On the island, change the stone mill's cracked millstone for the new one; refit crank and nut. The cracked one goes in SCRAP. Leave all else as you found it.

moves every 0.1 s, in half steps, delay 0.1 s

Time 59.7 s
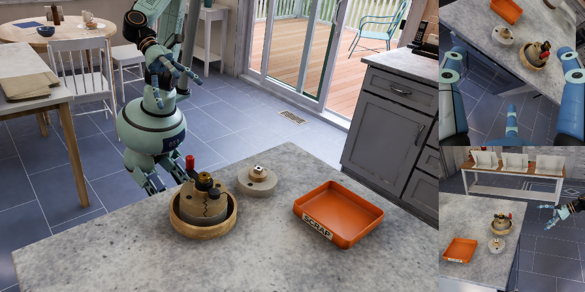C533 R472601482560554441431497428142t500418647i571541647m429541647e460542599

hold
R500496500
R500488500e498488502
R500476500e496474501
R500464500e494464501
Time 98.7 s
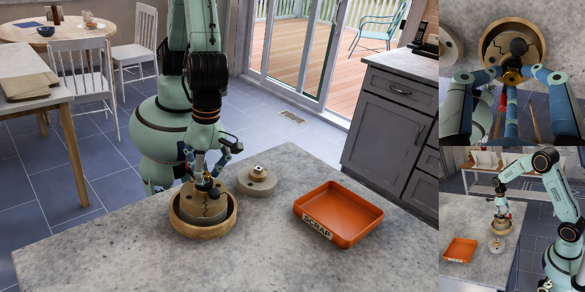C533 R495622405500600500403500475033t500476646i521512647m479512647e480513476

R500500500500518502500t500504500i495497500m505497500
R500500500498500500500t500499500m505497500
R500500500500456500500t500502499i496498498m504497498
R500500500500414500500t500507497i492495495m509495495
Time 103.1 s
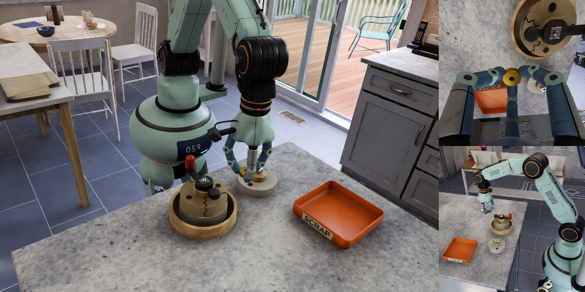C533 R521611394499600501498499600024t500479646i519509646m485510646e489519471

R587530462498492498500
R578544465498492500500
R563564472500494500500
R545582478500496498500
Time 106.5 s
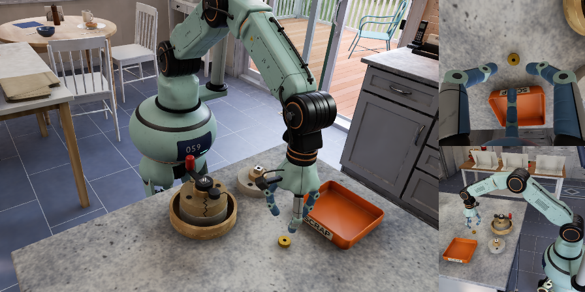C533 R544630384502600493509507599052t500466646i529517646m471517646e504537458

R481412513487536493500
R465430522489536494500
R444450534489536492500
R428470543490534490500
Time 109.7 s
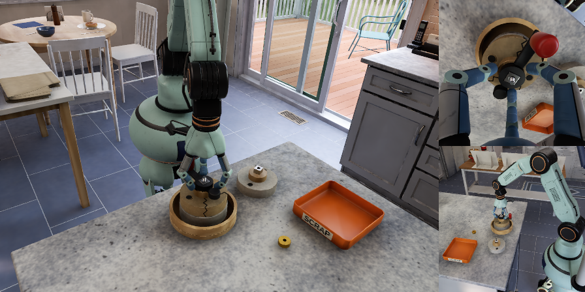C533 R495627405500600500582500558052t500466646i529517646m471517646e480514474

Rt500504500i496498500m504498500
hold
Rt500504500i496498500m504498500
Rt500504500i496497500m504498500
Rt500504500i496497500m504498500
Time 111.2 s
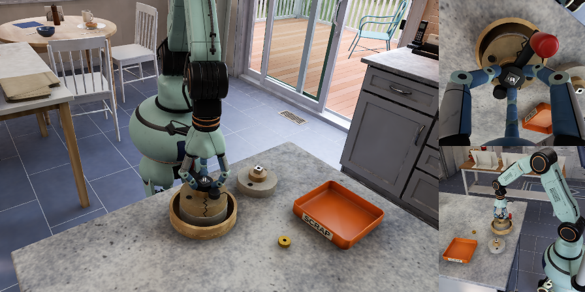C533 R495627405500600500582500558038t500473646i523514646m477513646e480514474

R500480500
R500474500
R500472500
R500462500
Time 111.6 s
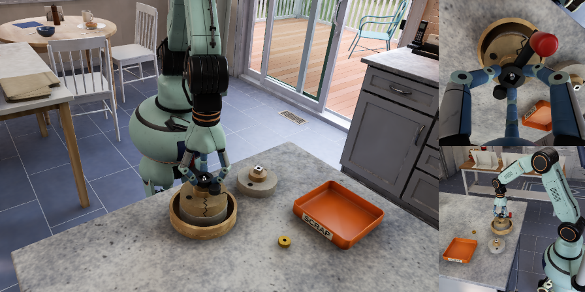C533 R495623405500600500582500558038t500472646i523514646m477513646e480513476

R500458500
R500472500
hold
hold
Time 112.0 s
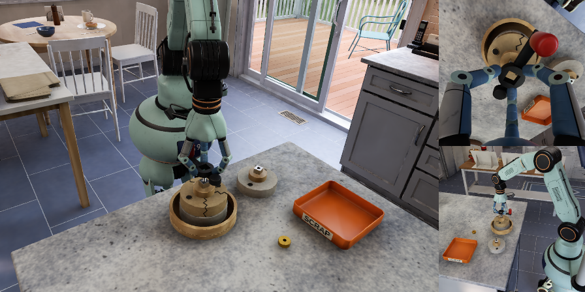C533 R495617405500600500582500558038t500472646i523514646m477513646e479511479

hold
R479494484500504500500
R454488466500510500500
R432490450500514500500
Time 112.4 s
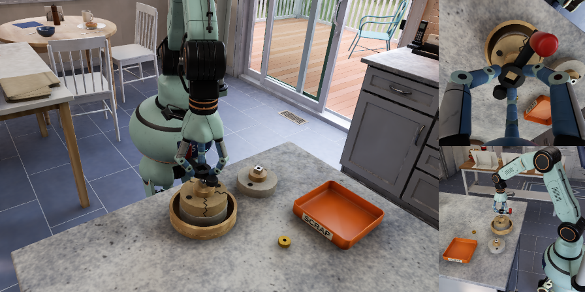C533 R492616402500600500583500556038t500472646i523514646m477513646e479512478

R420496439500518500500
R415502434500518500500
R413506434500518502500
R415510434500520502500
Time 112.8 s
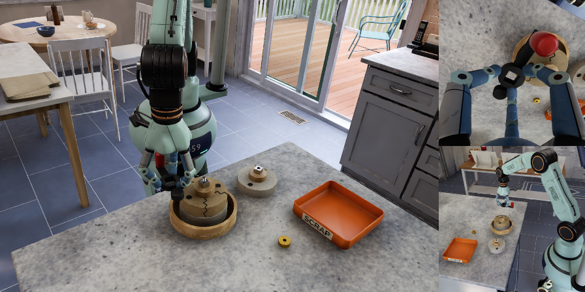C533 R474616389501600500589499545038t500472646i523514646m477513646e473517469

R415516434500520502500
R422534440500516502500
R433554448498514502500
R454578464498510500500
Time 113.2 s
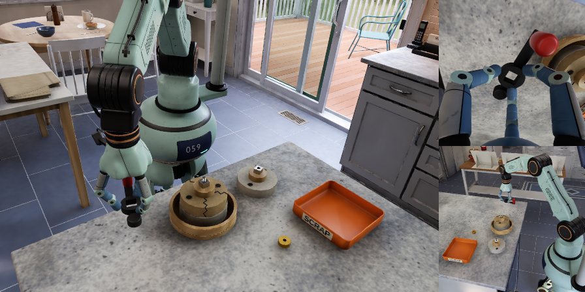C533 R457622375500600501595500532038t500472646i523514646m477513646e465527457

R475596481498506500500
R491598492
R500590500
R504566503
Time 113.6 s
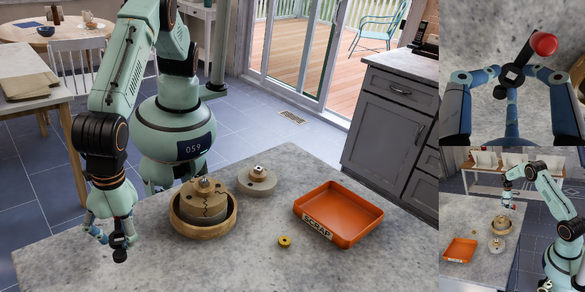C533 R451642370501600500596499528038t500472646i523514646m477513646e461539448

R502540502
R502526500
R502520502
R500510500
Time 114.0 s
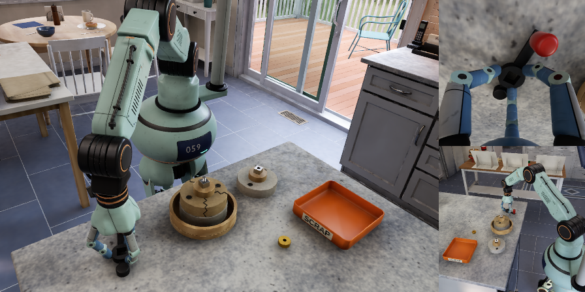C533 R452652371500600500596500528038t500472646i523514646m477513646e461544445

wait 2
R500504500t500506498i492495497m507495497
Rt500499500i499500500m501500500
Rt500498500i502501500m498501500
Rt500496500i504502500m497502500
Rt500496500m496502500
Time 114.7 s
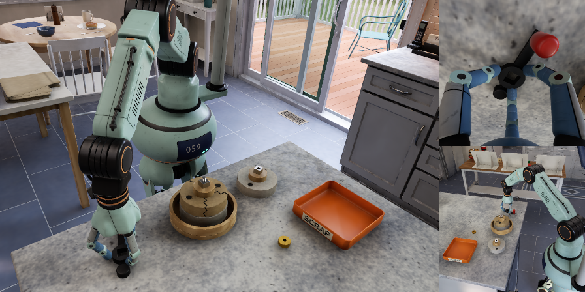C533 R452652371500600500596500528041t500471646i524515647m476514646e461544444

Ri503501500
Rt500499500i503501500m498501500
hold
hold
hold
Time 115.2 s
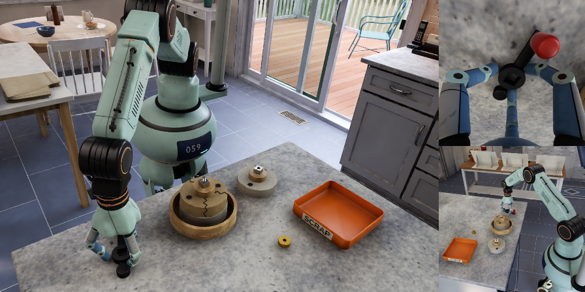C533 R452652371500600500596500528049t500467646i528517646m473516646e461544444

R500488500
R500474500
R500464500m499500500
R500456500498498500500t500494500i506503500m494503500
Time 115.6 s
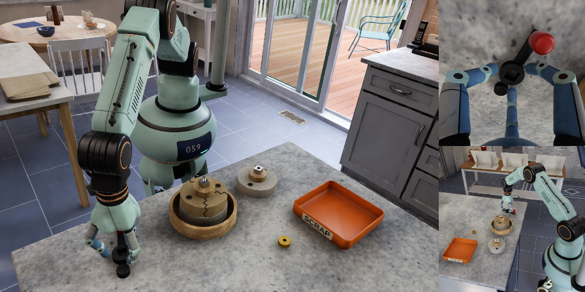C533 R452649371500600500596500528049t500467646i528517646m472516646e461543445

R500436502494494499500t500492500i507504500m493504500
R502418502490492498500
R503408505486490497500m496502500
R510404512486488497500
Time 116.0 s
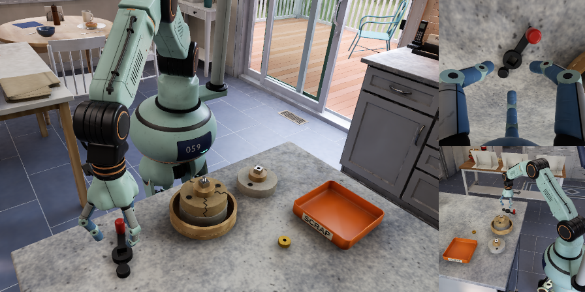C533 R452636371501600495595500532063t500460646i534520646m466519646e461535451

R525414527484486499500
R544430545484486499500
R557454560484488499500
R566474568486488499500
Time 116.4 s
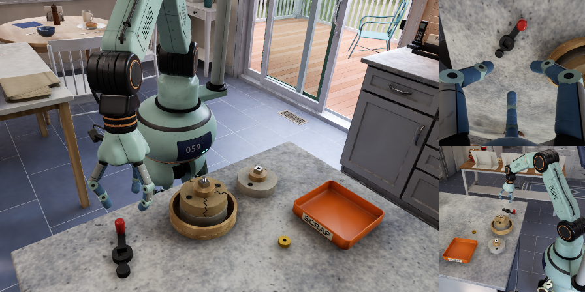C533 R459616378504598481591504542066t500459646i535521646m465520646e464519466

R570488571488488500500
R570496571488490500500
R570498571488490498500
R570498571488490500500
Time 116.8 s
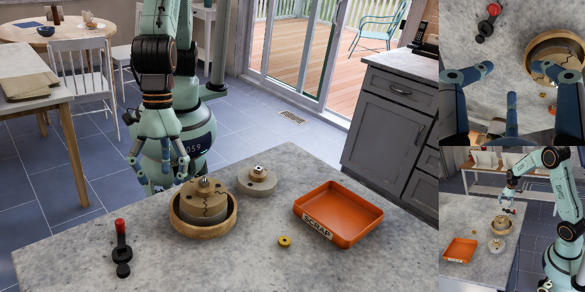C533 R472614392505596472587509548066t500459646i535521646m465520646e470508483

R570498571488490500500
R568498570488490500500
R556498558490492500500
R542498543492494500500
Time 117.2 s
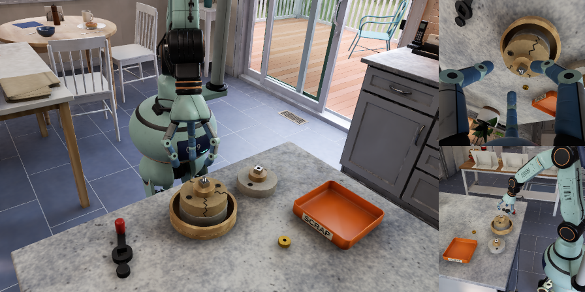C533 R489613409508592462583515553066t500459646i535521646m465520646e474502499

R522500521496496499500
R507500505
hold
R500500500
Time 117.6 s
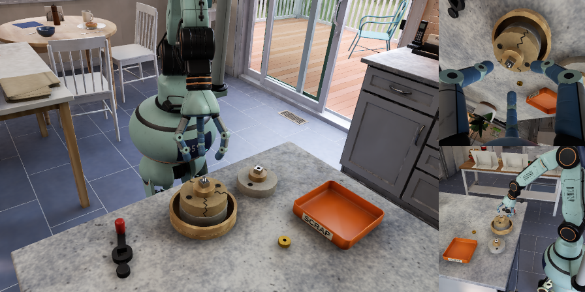C533 R493613413509591460582516555066t500459646i535521646m465520646e474501504

R500502500502500500500
R502508492510500502500
R503514484520500504500
R505522476529500506500
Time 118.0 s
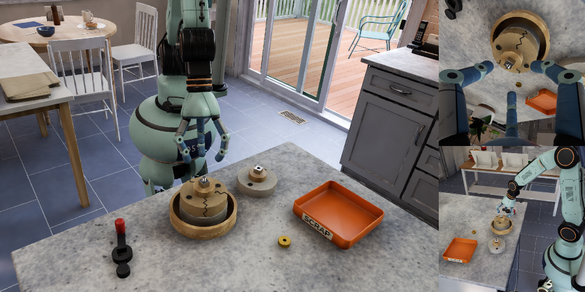C533 R493614412508593465582514556066t500459646i535521646m465520646e475501502

R505528473535500507500
R506528471535500509500
R505528473535500509500
R504528480526500505500
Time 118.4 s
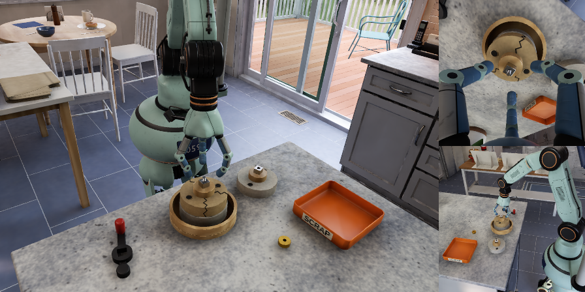C533 R494620407502599489581504558066t500459646i535521646m465520646e478507486

R502530488516500503500
R501530496
R500532498
R500530500
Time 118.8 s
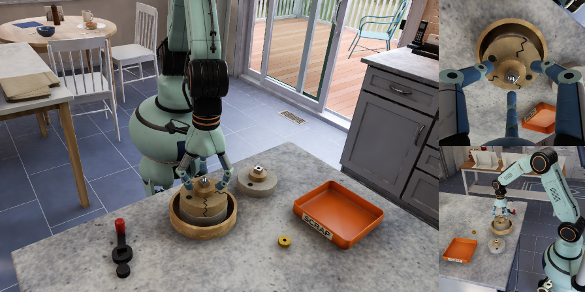C533 R495627405500600500581500558066t500459646i535521646m465520646e480514475

R500526500
R500514500
hold
hold
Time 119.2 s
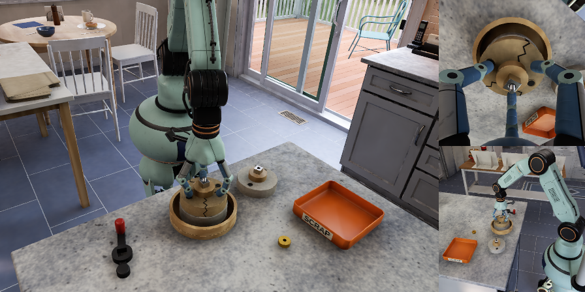C533 R495631405500600500581500558066t500459646i535521646m465520646e481515472

Rt500504500i496498500m504498500
R500502500
Rt500504500i496498500
Rt500504500i496498500m504498500
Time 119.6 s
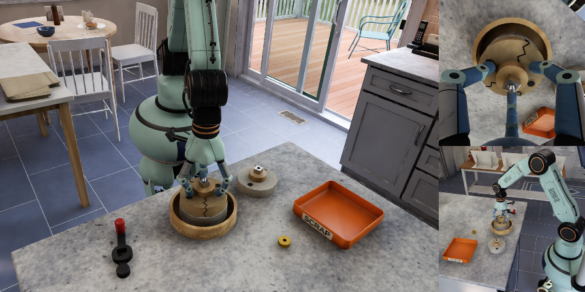C533 R495631405500600500581500558060t500462646i533519646m467519646e481515473

Rt500504500i496498500m504498500
Rt500504500i496497500
Rt500504500i496497500m504498500
Rt500504500i496498500
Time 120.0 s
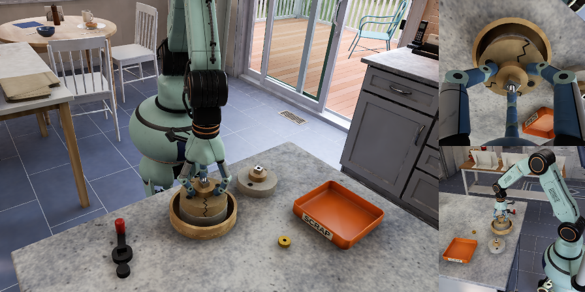C533 R495631405500600500581500558050t500467646i528517646m471517646e481516472

Rt500501500i496498500m504498500
Rt500504499i495497499m505497499
Rt500512496i485491494m515491494
Rt500520492i476486488m524486488
Rt500521491i474485486m526485486
R500498500
R500488500m525485487
R500478500t500520492
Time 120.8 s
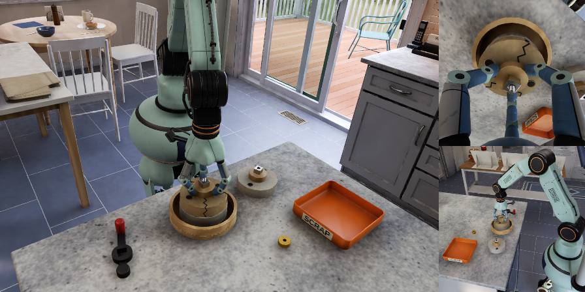C533 R495632405500600500581500558044t500470646i526515646m474515646e481516472

R500464500
R500456500
R500446500
R500446500
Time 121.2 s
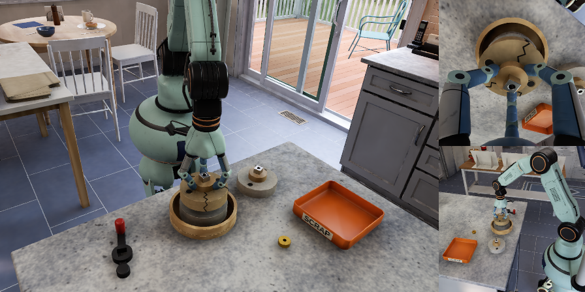C533 R495626405500600500581500558044t500470646i526515646m474515646e480514475

R500446500
R500450500
R500450500
R500456500
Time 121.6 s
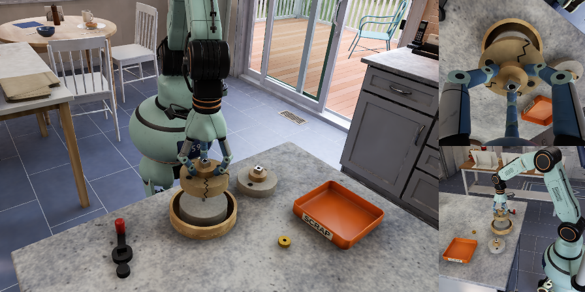C533 R495615405500600500581500558044t500470646i526515646m474515646e479511480

R500472500
R500488502
hold
hold
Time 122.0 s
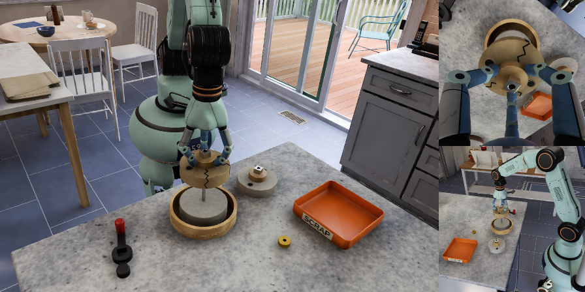C533 R495610405500600500581500558044t500470646i526515646m474515646e479510482

R500494500
hold
R512492500500498500500
R534490503500494500500
R560488504500488500500
R585486505500484500500
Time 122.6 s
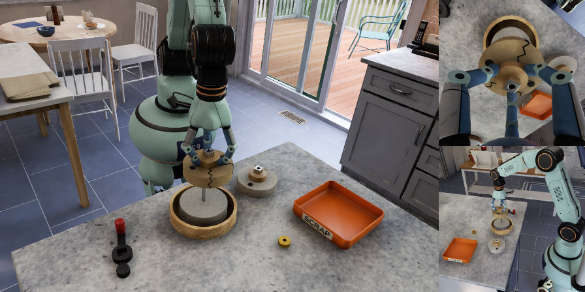C533 R498609405500600500580500560044t500470646i526515646m474515646e480510482

R595488503500482500500
R599494503500482498500
R599496505500482498500
R597496503500482500500
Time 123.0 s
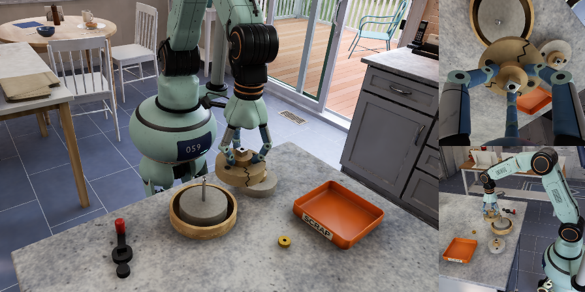C533 R518608406500600500572500570044t500470646i525515646m474515646e487512480

R599496503500482500500
R599498503500482498500
R599496503500480498500
R599496505500480498500
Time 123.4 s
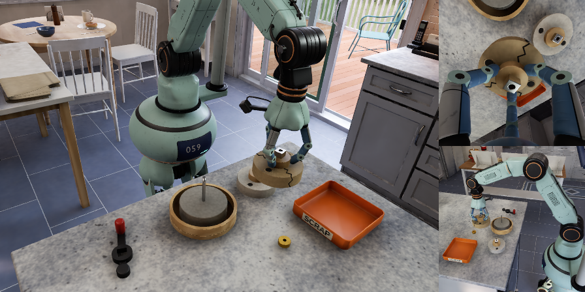C533 R540609407499600500561500579044t500470646i525515646m474515646e497518477

R599496505498482498500
R599498503498482498500
R597500503500482498500
R597506505500482498500
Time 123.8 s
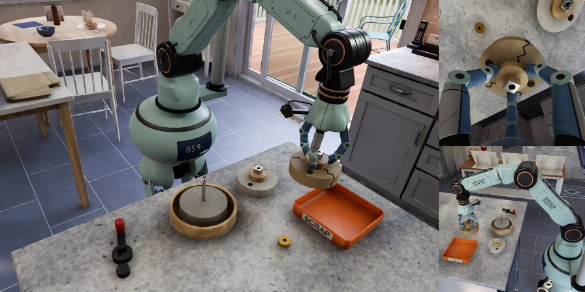C533 R562609408500600500549500587044t500470646i525515646m474515646e509526473

R585524505500484500500
R563552502500488500500
R536566501498492498500
R512558500
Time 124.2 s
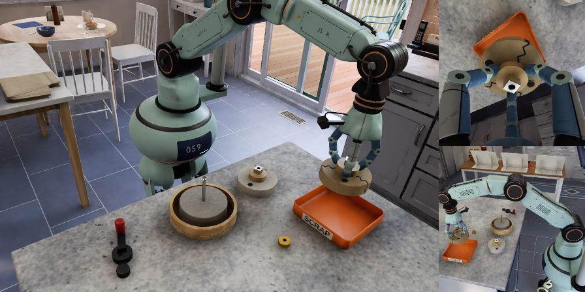C533 R580616409499600501538500592044t500470646i525515646m474515646e521539469

R500538500
R496514501
hold
hold
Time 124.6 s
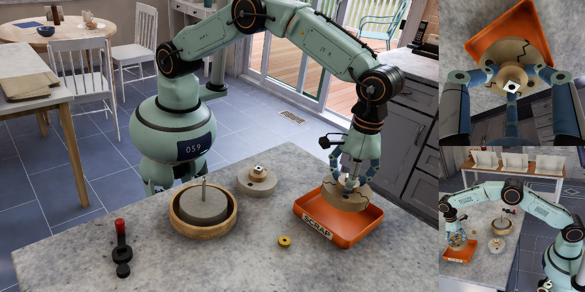C533 R583626409500600500537500593044t500470646i525515646m474515646e522542468

Ri475484486m526486487
hold
hold
hold
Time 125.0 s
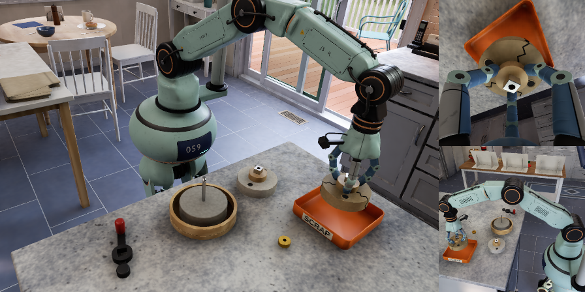C533 R582626409500600500537500593044t500470646i526515646m474515646e522541468

hold
R496516499
R496540499
R496554499
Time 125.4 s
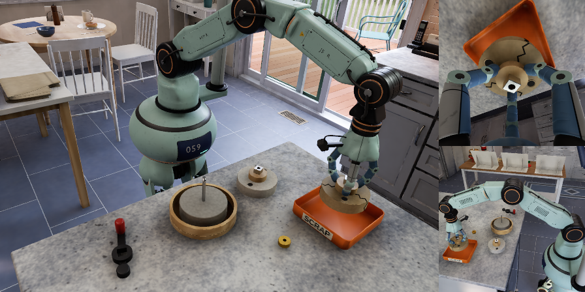C533 R582629408500600500537500593044t500470646i526514646m474516646e522542468

R498550500
R498540502
R500528502m524485487
R500516500
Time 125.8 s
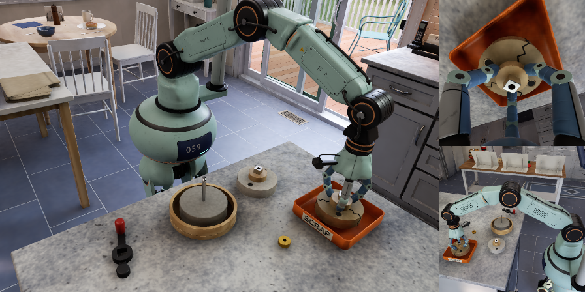C533 R582641408500600500537500593044t500470646i526514646m474516646e524546466

R500512502
R500506502
hold
hold
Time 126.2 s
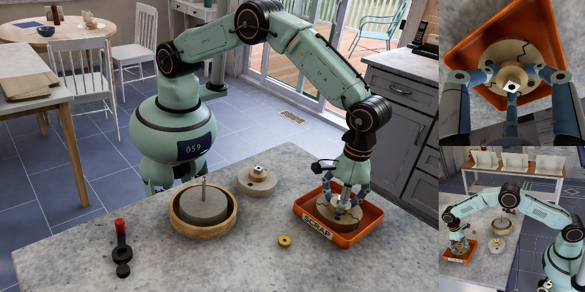C533 R582643408500600500537500593044t500470646i526514646m474515646e525548465

R500502500t500510497i486492495m513492495
Rt500501500i500500501m501500500
Rt500498500i502501500m498501500
Rt500496500i503502500m497502500
Rt500495500i505503500m495503500
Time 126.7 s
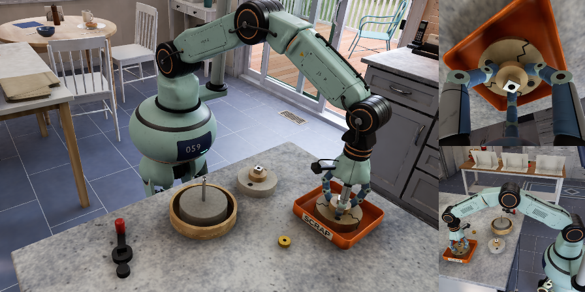C533 R582643408500600500537500593047t500468646i527515647m472516646e525548465

Rt500494500i506504500m495503500
Rt500497500i504503500
hold
hold
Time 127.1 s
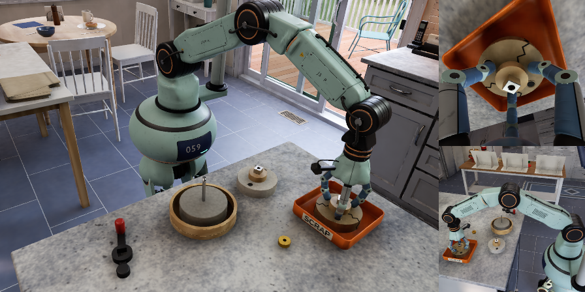C533 R582644408500600500537500593059t500462646i533519647m468519646e525548465

hold
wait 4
R500486500
R500470500
R500460500
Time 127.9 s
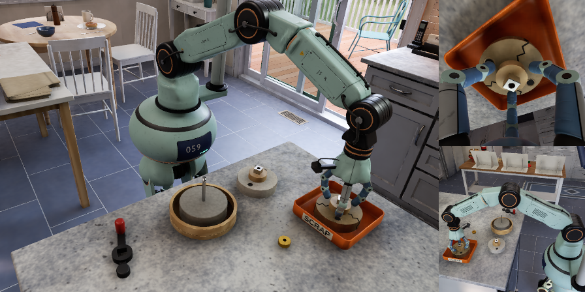C533 R582643408500600500537500593060t500462646i533519646m467519646e525547466

R500456502498502500500t500497500i502501500m498501500
R493438505495504497500
R481424513491506492500i502501500
R453442530489506492500
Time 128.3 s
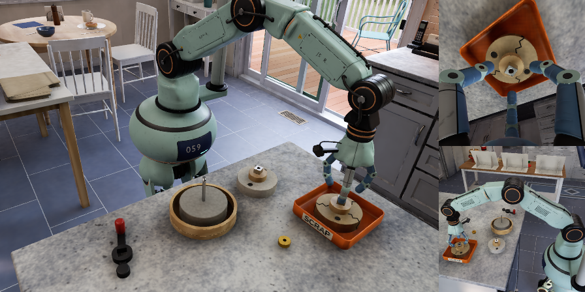C533 R581630409502600497539502592064t500460646i534520646m465520646e522541468

R428472547489506492500
R415492557489506492500
R413502560491506492500
R413506558493504495500
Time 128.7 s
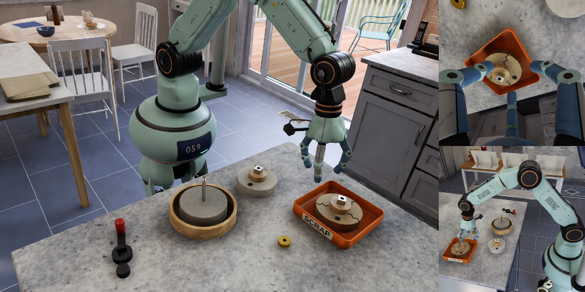C533 R568624417508599489543506590065t500459646i535520646m465520646e509521480

R413506558493504495500
R413504558491506494500
R413504558491506494500
R413506558493506493500
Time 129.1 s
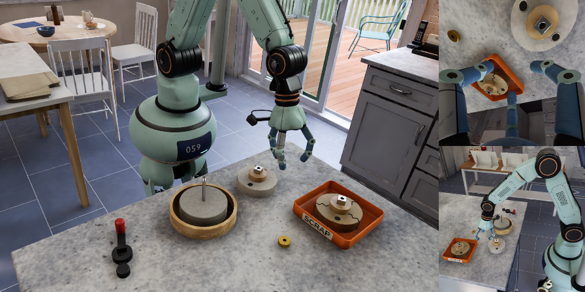C533 R546625431514597481548511587065t500459646i535520646m465520646e495509492

R418506555493504493500
R430504545493504495500
R448504535496504497500
R472502519498502500500
